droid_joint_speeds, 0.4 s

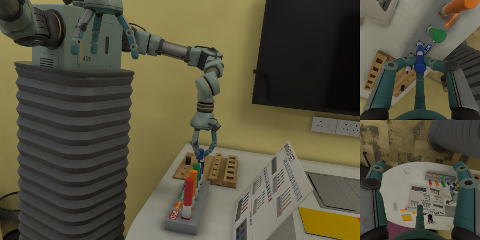R joints 113 52 -80 120 -114 135 112, 377 -243 516, 0 0 -100, 0 100 0, 142, tips 0 -82 147, 71 41 147, -71 41 147. L joints 81 35 -103 102 -127 88 -50, 475 163 185, 0 0 -100, -7 -100 0, 18, tips 0 18 145, 15 -8 146, -14 -8 146. Torso joints 488. Base. Camera 957 -818 534, -50 84 -21, 85 52 9

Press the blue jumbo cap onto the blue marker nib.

[0.00, 0.00, 0.00, 0.00, 0.00, 0.00, 0.00, 0.00, 0.000, 0.000, 0.000, 0.000, 0.000, 0.000, 0.000, 0.000, 0.000, -0.11, -0.04, -0.02, -0.10, -0.05, -0.10, 0.01, 0.98, 0.000, 0.000, 0.000, 0.000, 0.000, 0.000, 0.000, 0.000, 0.000, 0.000, 0.000, 0.000, 0.000]
